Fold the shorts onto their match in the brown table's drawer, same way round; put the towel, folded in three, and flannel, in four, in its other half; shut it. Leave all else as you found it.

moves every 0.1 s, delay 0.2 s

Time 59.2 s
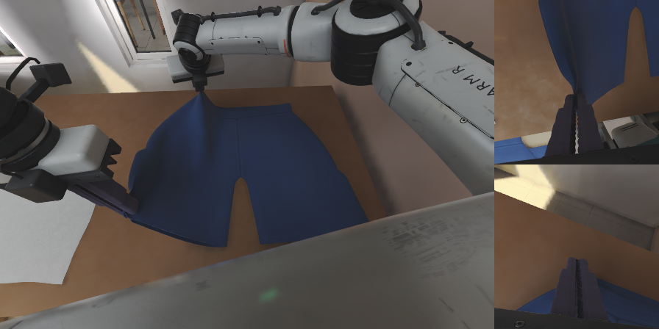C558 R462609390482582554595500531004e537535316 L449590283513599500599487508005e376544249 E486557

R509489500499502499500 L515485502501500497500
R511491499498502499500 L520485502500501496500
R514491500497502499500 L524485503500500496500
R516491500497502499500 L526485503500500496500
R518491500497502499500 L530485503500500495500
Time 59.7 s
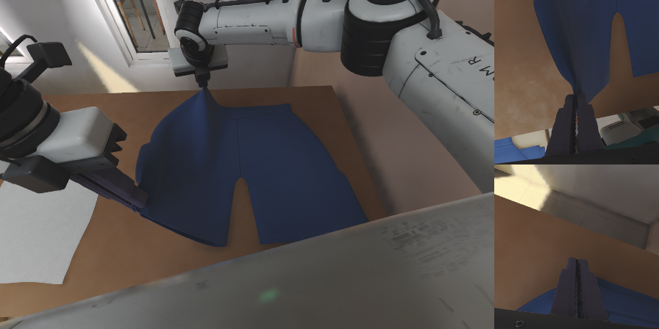C558 R467604390485584553596500528004e541532317 L458583284519598501598481508005e380541256 E486557

R519492500497502499500 L532486503500500494500
R520492501496502499500e514491501 L534487503500500494500
R520493501496502499500e512491501 L535489503500500495500
R521494501496503499500 L536491503501500495500
R521496500496503499500 L536493503501500494500
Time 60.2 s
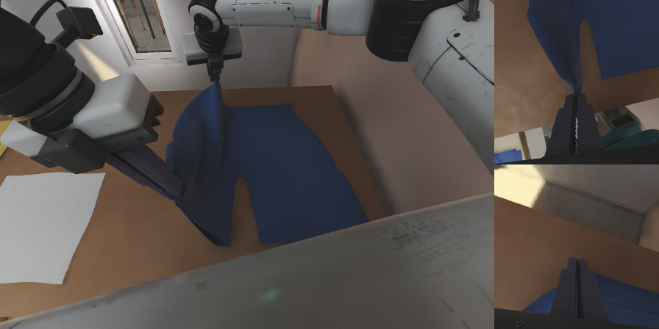C558 R477599390488587548597500525004e549528319 L475576286528596501596472508005e389539267 E486557

R522496501497502499500 L536495503500500493500
R522498501497502499500 L537497503500500492500
R522499501497503500500 L538501503500500492500
R521500500498503500500 L538503502501500492500
R521501501498503499500 L538505502501500492500
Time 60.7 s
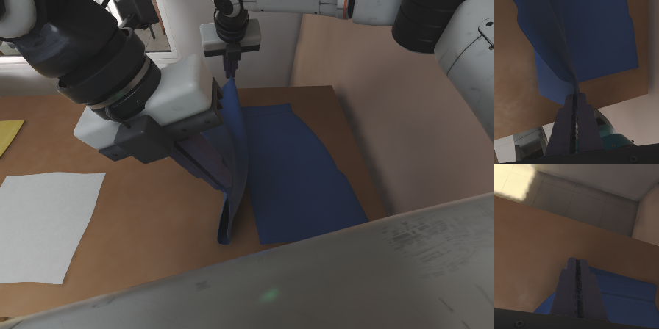C558 R489598391491590543598500521004e557526319 L495574288539592501592461508005e400540276 E486557

R521502501498503499500 L537507502501500492500
R521504501498503500500e514497499 L537510502500500492500
R521505501498503500500 L537511502500500492500
R520505501 L536513501501500492500
R520506502498503499500 L535514501501500492500
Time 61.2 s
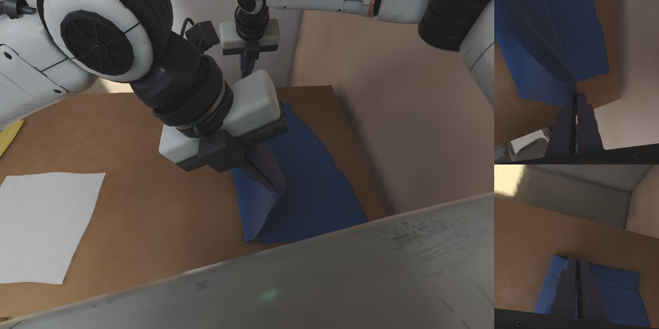C558 R500599391493591541599500516004e564526319 L516578289551586501586449507004e411547282 E486557

R519508502498503499500 L534516501501499493500
R518509501498503500500 L533517501500500495500e520511504
R518510501499503500500 L532519500500500497500
R518511501499503500500 L531520500
R516511501498503500500 L528520500
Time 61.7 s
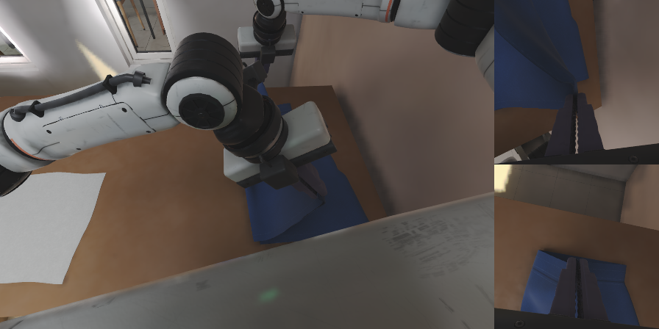C558 R511604392496592538599500511004e570528319 L535587290559580502580441507004e422554284 E486557

R514510502498503500500 L524519500500500498500
R511510501 L520518500
R510510501500502499500 L518517499
R509509501500502500500 L516516499501500499500
R508508501500502500500 L514514499
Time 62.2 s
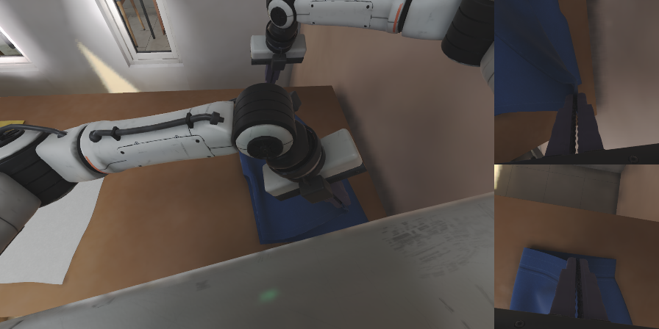C558 R518609393498593536600500507004e574531319 L547598290561579502579439507004e433560284 E486557

R505507501 L510511500
R503505500500501500500 L506508500
R502502500 L503504500
L501501499
hold
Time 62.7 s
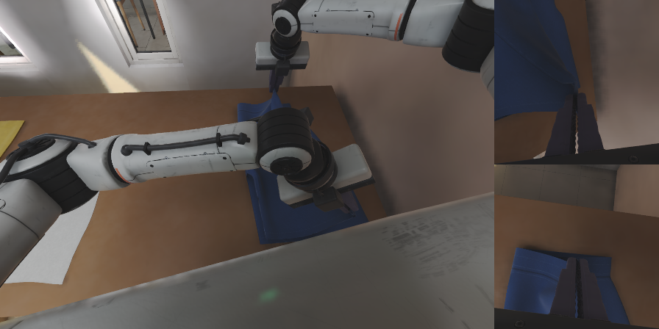C558 R521613393498593536600500504004e575532318 L552603289561579503579439507004e437563284 E486557

R500500500
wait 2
R499500500
R497500500 L499500501500499499500 B500500498
R496500501 L498500502 B500500494
R495500501500499500500 L498500501 B500500490
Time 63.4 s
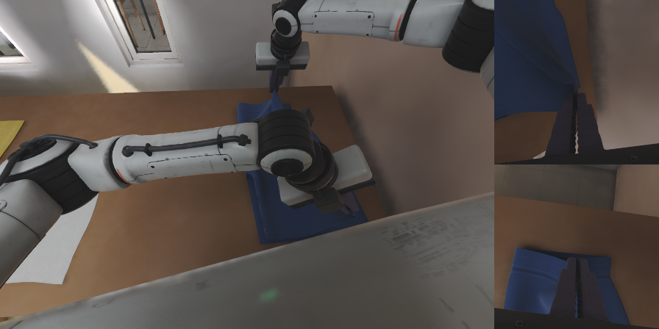C558 R520613393498593536600500504004e575532318 L552603289562579503578438507004e437563284 E486557

R493500501 L498499501500499500500 B500500488
R490499501500498500500e490497502 L496500503500498500500 B500500485
R486499501500498500500 L494500504500498500500 B500500483
R483499501500497500500 L492500504500497500500 B500500481
R480500501500497500500 L492500505500497500500 B500500479
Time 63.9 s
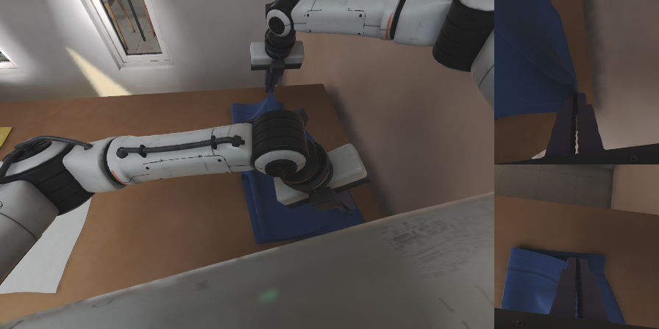C558 R515612393497593536600500507004e570532319 L550603291562579505578438509004e435563283 E486557

R478500501500497500500 L491500505500497500500 B500500478
R476500500500496500500 L490500506500496500500 B500500478
R475500500501496500500 L489499506500496500500 B500500478
R474500500501496500500 L488500505500496500500 B500500478
R474500500500496500500 L489500506500496500500 B500500480
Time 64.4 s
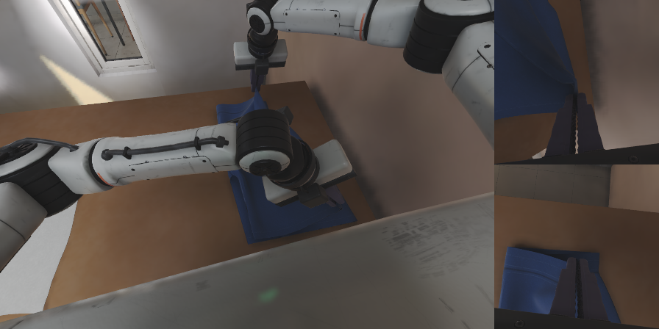C558 R503612394495593536599500514004e561534320 L545603294561579509578439514004e430564283 E486557

R475500499500496500500 L489500505500496499500 B500500482
R476500499500497500500 L489499505500496499500 B500500483
R478500499500497500500 L490500504500496500500 B500500486
R480500498500497501500 L492500503500497500500 B500500489
R483500498501497500500 L493500503500498500500e493496500 B500500492
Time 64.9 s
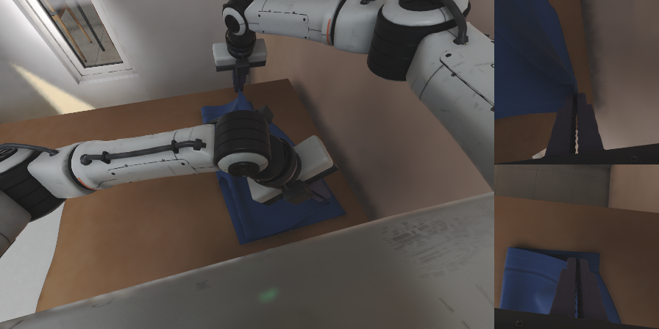C558 R490613393493593535598500521004e549536319 L539603296560579514576438520004e425564281 E486557

R486499499501498500500e488498498 L494500503500498500500 B500500495
R489499499500498500500 L495500502
R491499500 L496500501500499500500
R494501499 L497500501
R496500500 L498500501500499500500
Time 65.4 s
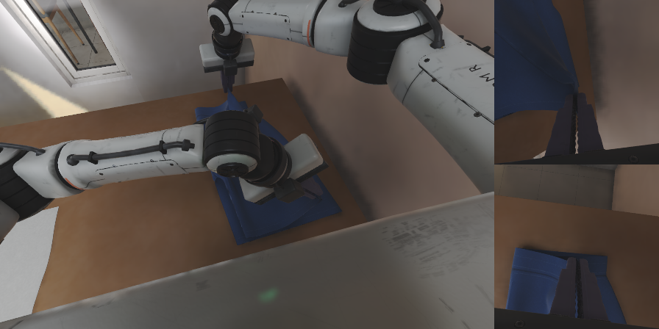C558 R483612392491593535597500526004e543537318 L536603298560579515576438523004e422563281 E486557

hold
hold
R501500500
hold
hold
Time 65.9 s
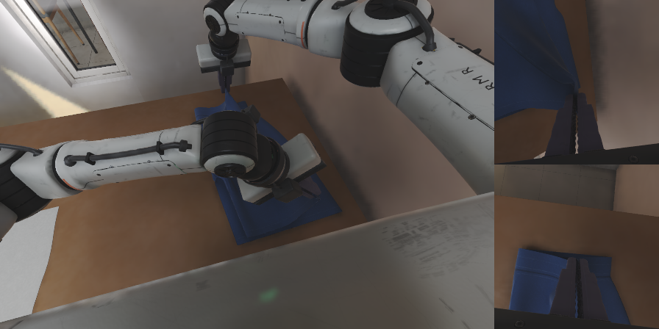C558 R482612392491593535597500525004e542537318 L535603298559579516575439523004e421563281 E486557

hold
R502503501 L505505501
R505506502 L509511501
R507509503500501500500 L512515501499500501500
R507511503500502500500 L514518502499500502500
R507513503500502500500 L514521502499500503500
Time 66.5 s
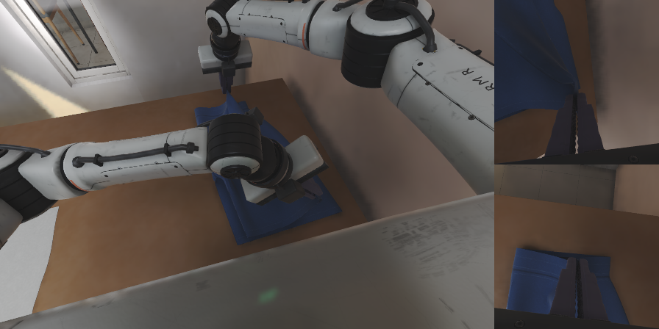C558 R484615393491593535597500525004e543538318 L538607298559579515576439524004e425565281 E486557

R507515503500502500500 L513522501500500503500
R506515502500503500500 L512523501500500502500
R505515502500503500500 L511523501499500502500
R504514502500502500500 L509521500499500503500
R503514502500502500500 L507519499e512503500
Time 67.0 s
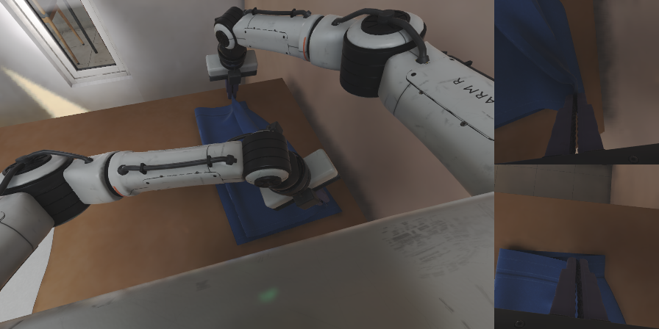C558 R487622394492593535598500521004e542543317 L545618299555582514579443524004e434569281 E486557

R503512502500502500500 L506518499500500502500
R502510501500502500500 L504515500500500502500
R502509501 L503513499499500502500
R501508501500501500500 L503511499
R500505501 L502507499
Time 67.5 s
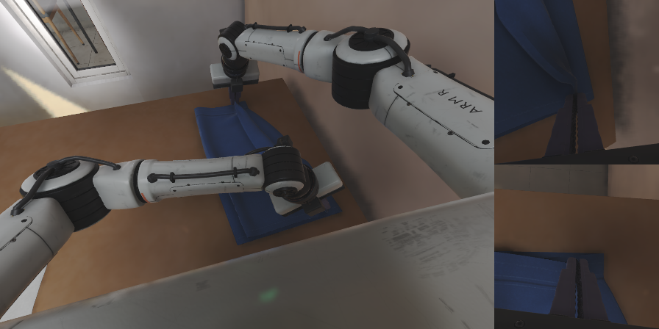C558 R489628395494593535598500518004e540547316 L548628299551585514581447525004e440571280 E486557

hold
hold
R500500500500501500511 L500499500500500501511
R501500500500500500522 L500497500500500501521
R503500501 L503496500
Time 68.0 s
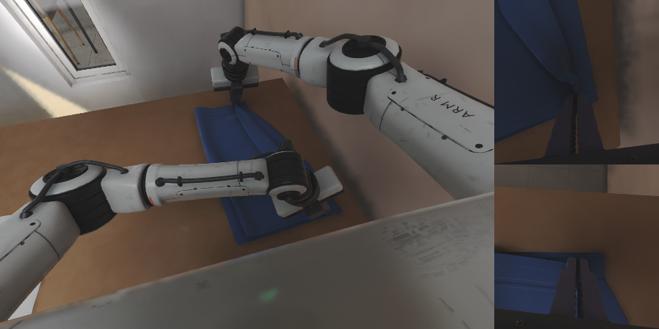C558 R489630395494593535598500517004e539548316 L549630299550585513582448525004e440572280 E486557

R506500502 L506496501
R510500502 L509497502
R514500503 L511498503500500499500
R517500505 L514498504500500497500
R517500505 L516498505501500495500
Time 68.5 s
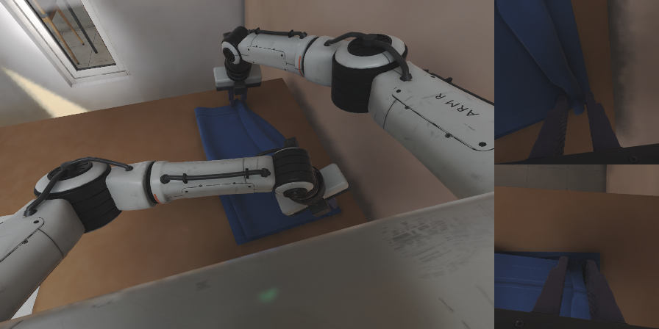C558 R492630396494593535598500517026e544547317 L552628300550586513582449525025e444571280 E486557

R517500504e513495503 L514498504502500494500
R516499504 L512497503502500495500
R514496503 L510497503501500495500
R511494502 L509494502501500495500
R508487502 L504489502501500496500
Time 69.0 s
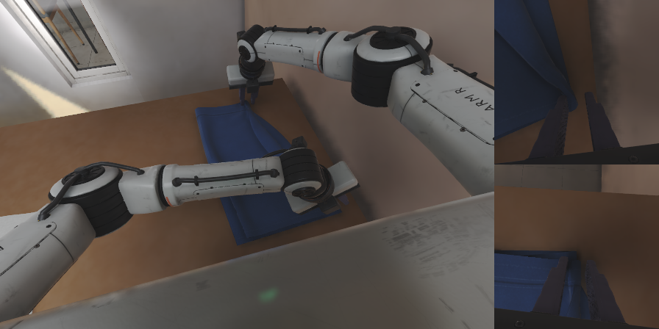C558 R501630399494593535598500517026e551546319 L559627302557581515577441524025e447573279 E486557

R506480502 L501484500501500497500e496494504
R503475501 L498480500501500498500
R501475500 L496479499501500498500
R499484499 L496486499
hold
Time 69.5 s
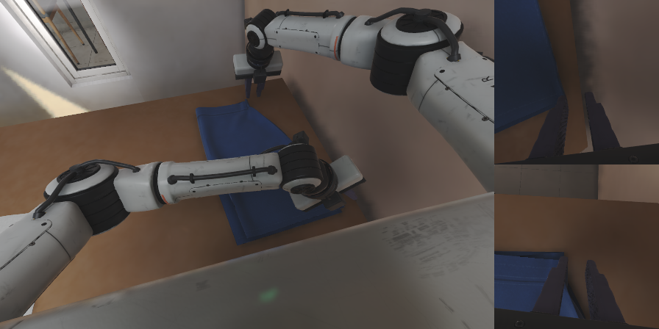C558 R504620399494593535598500518026e556540320 L560619302562577516574436523025e444571280 E486557

hold
hold
R500500500 L493496500501502502500
L484492500502504503504
L473487501503506505500
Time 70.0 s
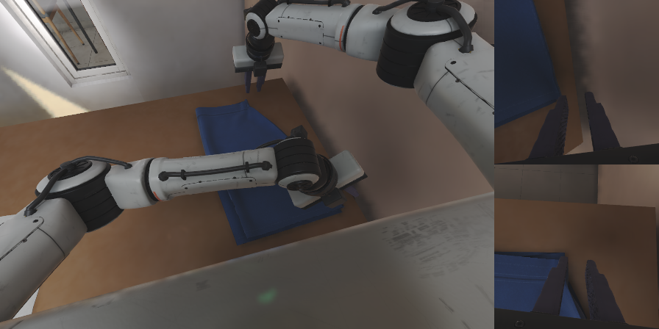C558 R504618399494593535598500517026e556539320 L559617302562577516573436522025e442570281 E486557

L464483502504508507507
L459482503504509509500e472473508
L457483504504510509503
L457485505504511509500
L458488505504511509500
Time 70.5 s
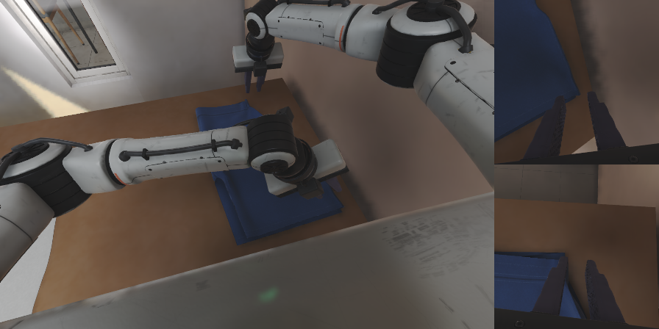C558 R504618399494593535598500518026e556539320 L542609303554583514583444508036e429559284 E486557

L459490507504512509500
L460491508504514508505
L461492509504515507500
L461493510504515508500
L462494511504514508500
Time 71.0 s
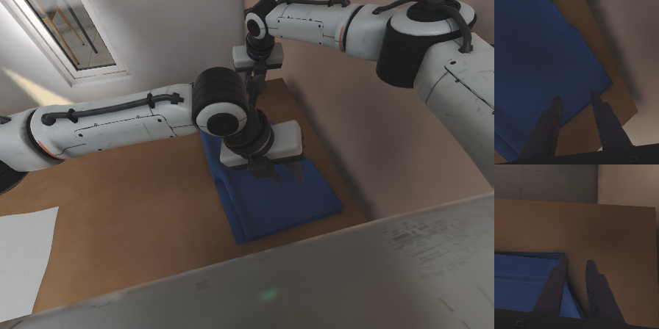C558 R504618399494593535598500517026e556539320 L519603306544589510589458484040e415551282 E486557

L462494512504514507505
L462495513504514507500
L462496514504514508500e487487495
L463496514504514508500e487485495
L462497514504514508505
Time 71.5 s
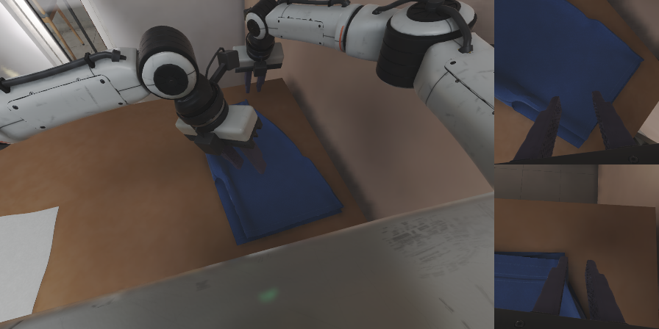C558 R504618399494593535598500517026e556539320 L498599312534594507586472457045e405544279 E486557

L461499513504514508500
L462499513503515507500
L462500513502515507500
L462502513501515507504
L462503513500515507500
